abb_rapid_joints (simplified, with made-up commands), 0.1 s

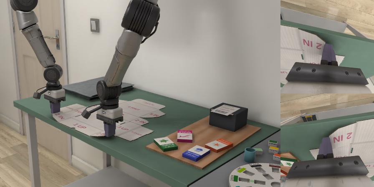R joints -51 21 -45 83 -39 -39 76, -202 -168 828, 0 -1 -100, -2 100 -1, 0. L joints -62 9 -18 83 -31 -25 46, -207 204 828, 0 2 -100, -1 100 2, 0. Torso joints 653. Base. Camera -997 -1097 1339, 69 67 -28, 70 -72 1
T_ROB_R: MoveAbsJ [-51.4,21.3,-45.0,82.5,-39.2,-39.3,75.7], v10, fine, tool0;
T_ROB_R: g_MoveTo 0.0;
T_ROB_L: MoveAbsJ [-61.9,9.3,-17.8,82.8,-30.7,-24.6,45.9], v10, fine, tool0;
T_ROB_L: g_MoveTo 0.0;
Set_torso [652.6];
Set_base [0.0,0.0,0.0];

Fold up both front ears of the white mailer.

T_ROB_R: MoveAbsJ [-53.0,21.8,-45.4,86.1,-38.8,-40.7,74.6], v150, fine, tool0;
T_ROB_R: g_MoveTo 0.4;
T_ROB_L: MoveAbsJ [-64.0,9.5,-18.6,86.2,-30.2,-25.9,45.3], v150, fine, tool0;
T_ROB_L: g_MoveTo 5.0;
Set_base [0.0,-0.2,0.0];
